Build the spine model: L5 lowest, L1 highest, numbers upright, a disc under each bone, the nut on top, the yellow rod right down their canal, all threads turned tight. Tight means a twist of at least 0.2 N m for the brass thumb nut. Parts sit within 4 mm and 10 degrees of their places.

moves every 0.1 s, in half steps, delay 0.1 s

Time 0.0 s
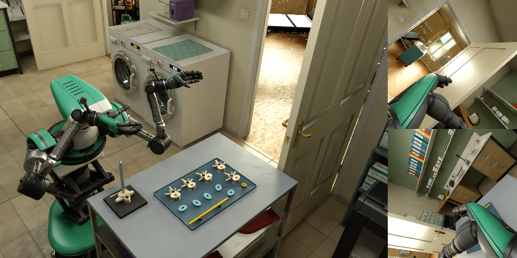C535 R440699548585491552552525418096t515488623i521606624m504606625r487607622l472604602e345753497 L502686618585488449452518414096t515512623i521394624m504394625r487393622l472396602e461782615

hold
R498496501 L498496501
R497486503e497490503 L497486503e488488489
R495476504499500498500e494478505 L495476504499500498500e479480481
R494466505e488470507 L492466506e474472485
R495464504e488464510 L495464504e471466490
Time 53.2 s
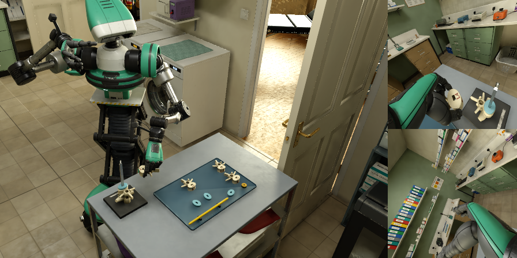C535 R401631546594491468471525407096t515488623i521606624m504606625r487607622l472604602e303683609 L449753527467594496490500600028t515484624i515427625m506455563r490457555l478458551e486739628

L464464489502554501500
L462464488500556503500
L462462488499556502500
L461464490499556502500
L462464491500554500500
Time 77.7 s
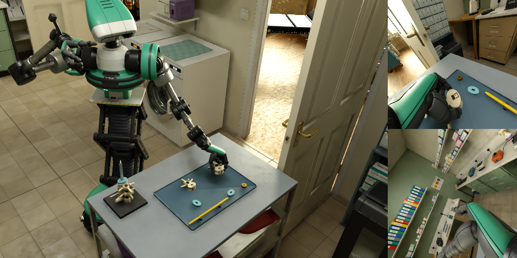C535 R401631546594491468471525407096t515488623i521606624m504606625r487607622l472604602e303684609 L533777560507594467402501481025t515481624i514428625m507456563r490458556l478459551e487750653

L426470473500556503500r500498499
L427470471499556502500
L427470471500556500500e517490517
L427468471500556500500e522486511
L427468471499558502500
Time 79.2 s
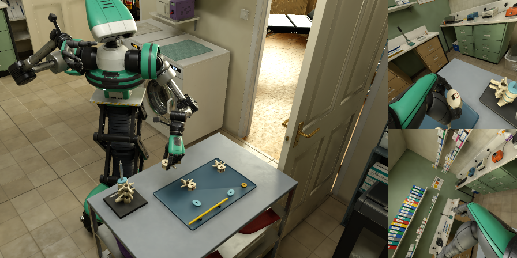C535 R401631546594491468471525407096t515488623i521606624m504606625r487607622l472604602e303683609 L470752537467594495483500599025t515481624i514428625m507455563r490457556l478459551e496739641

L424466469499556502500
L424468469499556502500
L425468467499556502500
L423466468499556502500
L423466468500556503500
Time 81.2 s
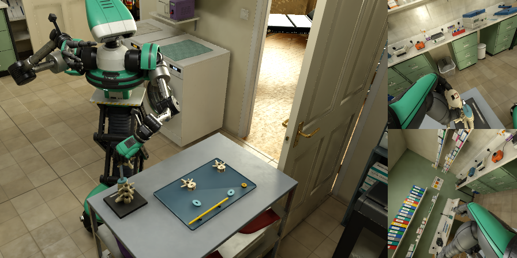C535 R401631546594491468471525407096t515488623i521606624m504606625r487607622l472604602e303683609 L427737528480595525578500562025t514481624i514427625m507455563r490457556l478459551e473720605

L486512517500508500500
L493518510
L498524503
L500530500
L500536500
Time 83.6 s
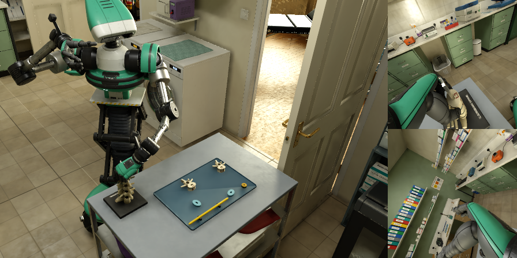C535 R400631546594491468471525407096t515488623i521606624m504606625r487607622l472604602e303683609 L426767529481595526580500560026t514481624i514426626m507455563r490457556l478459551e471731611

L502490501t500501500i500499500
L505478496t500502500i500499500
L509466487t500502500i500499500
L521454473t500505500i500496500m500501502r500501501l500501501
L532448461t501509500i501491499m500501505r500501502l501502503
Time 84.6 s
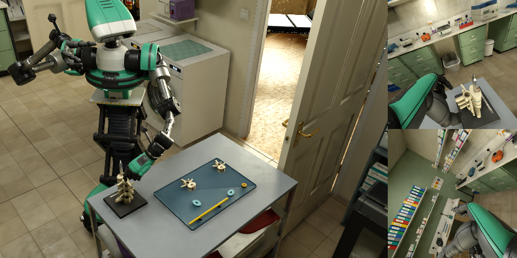C535 R400631546594491468471525407096t515488623i521606624m504606625r487607622l472604602e303683609 L447757521472594520558500581040t515491624i515415625m507456573r490461563l478461557e477725610

L586536516502444501500r500500502l501500502
L583538517500444500500r500500502
L583538517499446502500r500500502l500500502
L583538517500446503500r500499501
L585536515500444503500r500499501l500500501
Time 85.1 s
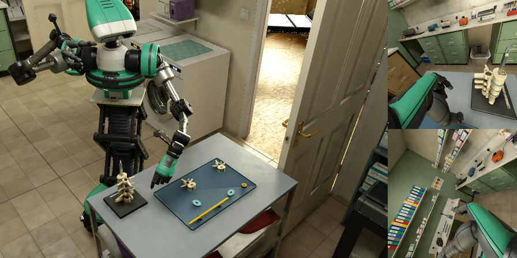C535 R400631546594491468471525407096t515488623i521606624m504606625r487607622l472604602e303683609 L468766524464593505515500599040t515491624i515415625m507456574r490460566l478461559e490736628

L585536515500444503500
L583538517500446503500
L581538517499446502500
L581538517499444502500
L582538516500444500500
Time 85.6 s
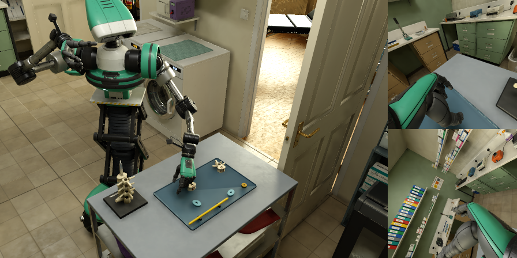C535 R401631546594491468471525407096t515488623i521606624m504606625r487607622l472604602e303683609 L493778528465592483458500591040t515491624i515415625m507456574r490460566l478461559e494741642

L580538515500446500500
L576538517499448502500
L570534515499450502500
L552526510500462500500
L533518506500476500500
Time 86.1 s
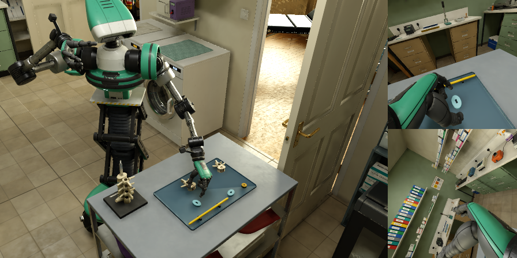C535 R401631546594491468471525407096t515488623i521606624m504606625r487607622l472604602e303683609 L511785531473591470426500567040t515491624i515415625m507456574r490460566l478461559e491745647

L515508503500488500500
hold
hold
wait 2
L498500499
hold
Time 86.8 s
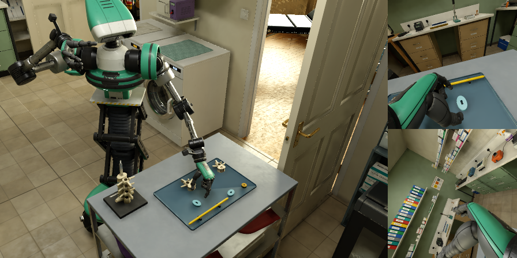C535 R401631546594491468471525407096t515488623i521606624m504606625r487607622l472604602e303683609 L513787531474591468422500563040t515491624i515415625m507456574r490460566l478461559e490746647

L498500499
hold
hold
hold
L498510496
L497522490
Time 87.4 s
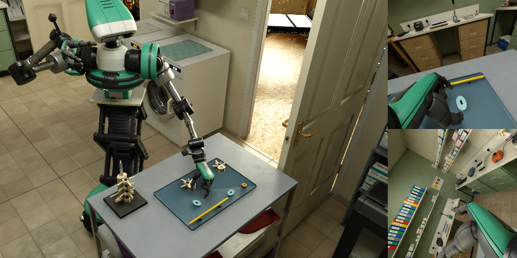C535 R401631546594491468471525407096t515488623i521606624m504606625r487607622l472604602e303683609 L513787531474591468422500563040t515491624i515415625m507456574r490460566l478461559e490746646

L494538484501498498500
L494546481
L495544487
L498534496
L500524500
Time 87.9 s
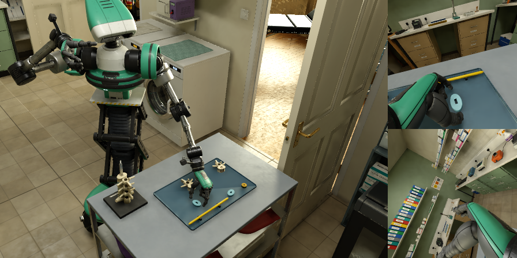C535 R400631546594491468471525408096t515488623i521606624m504606625r487607622l472604602e303683609 L511798527475592469422500562040t515491624i515415625m507456574r490460566l478461559e486747641

L500514500
hold
Lt500499500
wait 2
L499502502
L499500502
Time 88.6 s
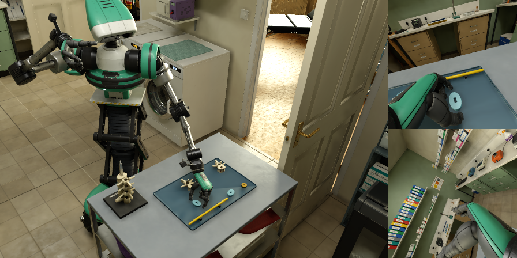C535 R400630546594491468471525407096t515488623i521606624m504606625r487607622l472604602e303683609 L511799527475591468422500562040t515491624i515415625m507456574r490460566l478461559e486747641

hold
Lt499499501i500501500
hold
L500500500
Lt500498500i500502500
Li500505500
hold
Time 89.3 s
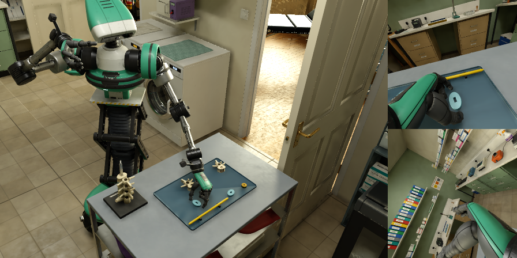C535 R400631546594491468471525407096t515488623i521606624m504606625r487607622l472604602e303683609 L511799527475592469422500562037t515490625i515419626m507456574r490460566l478461559e486747641

Lt500497500i500505500
Li500505500
Li500505500
Lt499497500i500505500
Lt499496500i500505500
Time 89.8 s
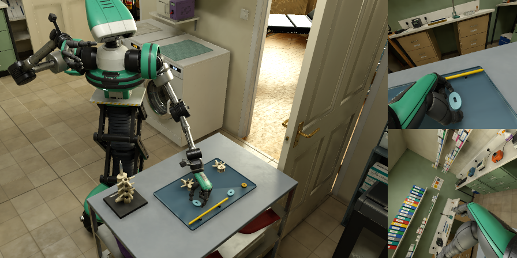C535 R400631546594491468471525407096t515488623i521606624m504606625r487607622l472604602e303683609 L511799527475592468422500562032t516488625i515425626m507456574r490460566l478461559e486747641

Li500505500
Lt499495500i500506500
Lt499496499i500504499
Lt500489498i501510497m500500498r500500498l501500498
Lt501483497i502516496m500500497r500500497
Lt501482497i502516496m500500497l501500497
L500496500t501481497i502517496m500500497r500500497
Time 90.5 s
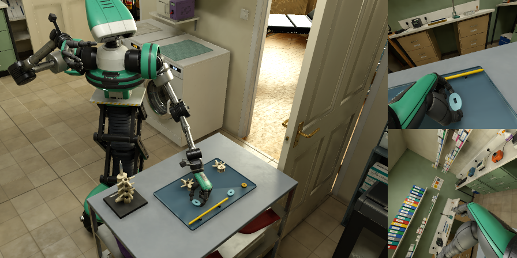C535 R400631546594491468471525407096t515488623i521606624m504606625r487607622l472604602e303683609 L511799527475592468422500562028t516486624i515430625m507456572r490460564l479461558e486747641

L500484500m500500497r500500497l501500497
L498464499m500500497r500500497e515494506
L490444498500508500500m500500497r500500497l500500498
L475430497500516500500m500500497r500500497l500500498
L451430497500532500500
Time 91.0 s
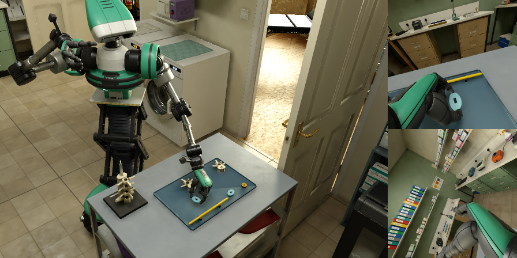C535 R401631546594491468471525407096t515488623i521606624m504606625r487607622l472604602e303683609 L510790527474592469424500565027t515485624i515429625m507456567r491460560l479461554e490745643

L429440497502546501500m500500497r500499498l500499498
L419444494500552503500
L415444492499554502500
L413444492500556500500m500499498r499499499l500499499
L415442492502556501500
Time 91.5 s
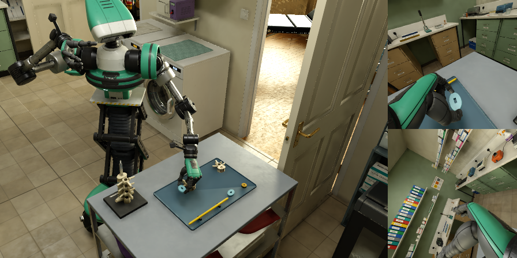C535 R401631546594491468471525407096t515488623i521606624m504606625r487607622l472604602e303683609 L487773526464592485463500593027t515485624i515429625m507456563r490459557l479460552e494741640

L414444491500556503500
L413444492500554503500r500498499l500499500
L413444492500554503500
L413442492499556502500
L411442491499556502500
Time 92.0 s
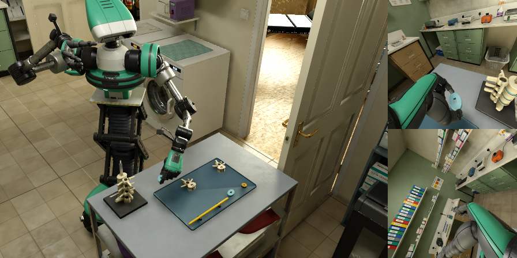C535 R401631546594491468471525407096t515488623i521606624m504606625r487607622l472604602e303683609 L463758525461592506514500599028t515485624i515429625m507455562r490457556l478458551e491735627

L413444492502554501500
L411444494502554501500
L411444494499554502500t500484498i502516497
L414446494499552502500t501486498i502514497
L421450494500546500500t501487498i502513497
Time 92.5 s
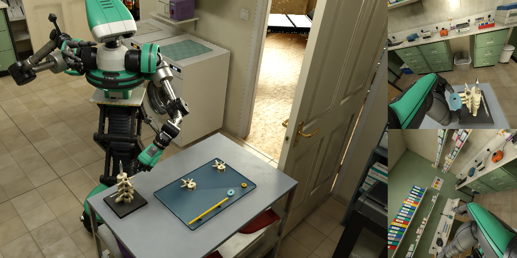C535 R401631546594491468471525408096t515488623i521606624m504606625r487607622l472604602e303683609 L442744524467592523557500582028t515485624i515429625m507455562r490457556l478458551e479723609

L442462496500534500500t501485498i502514496
L462476498500522500500t501483498i502516496
L483488500500510500500t501485498i502514497
Lt501491499i501509498
Lt501492499i501508498m500500501
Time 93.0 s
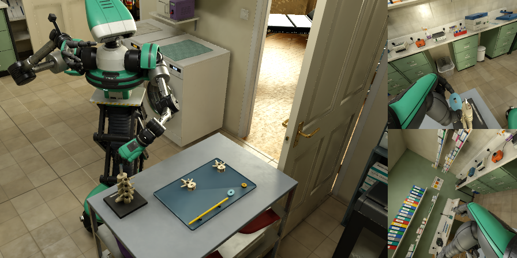C535 R400631546594491468471525407096t515488623i521606624m504606625r487607622l472604602e303683609 L431737523474592530575499566028t515485624i515429625m507455562r490457556l478458551e472716603

hold
hold
L495500504t501489499i501510498
L489500512499498502500t501487499i502512498
L481502521499496502500t501485498i502513497
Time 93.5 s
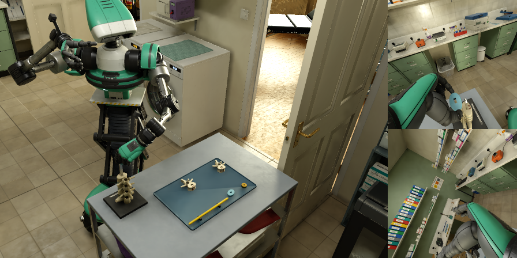C535 R400631546594491468471525407096t515488623i521606624m504606625r487607622l472604602e303683609 L430737524474592530574500567029t515486624i515429625m507455563r490457556l478458551e472718603

L477504526500496500500t501484498i502515497
L482508519500496500500t501483498i502517496
L490516510t501482497i502518495
L495522504t501485498i501515497m500500499
L499526502500500500500t501490499i501510498
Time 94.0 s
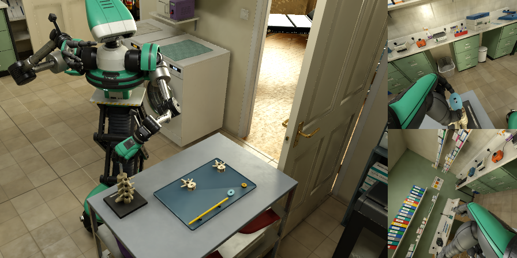C535 R400631546594491468471525407096t515488623i521606624m504606625r487607622l472604602e303683609 L426741528472592529572500569028t515485624i515430625m507455563r490457556l478458551e473724607

L500530500t501492499i501508498
L500538500m500500501
L499550502
L499558502t500490499i501509498
L500558500t500488499i501511498
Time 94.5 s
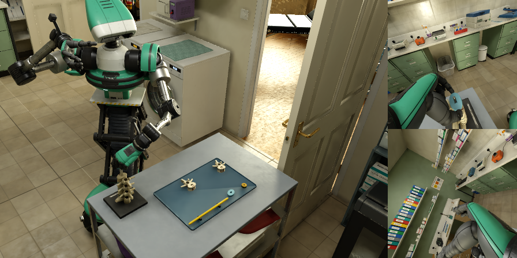C535 R400631546594491468471525407096t515488623i521606624m504606625r487607622l472604602e303683609 L425751528472592529572500569029t516486624i515429625m507455563r490457556l478458551e473728609

L500550500t501486499i502513498
L499536502t501485498i502514497m500500499
L500520500t501483497i502516496
L500508500t501489499i501511498
Lt501492499i501508498
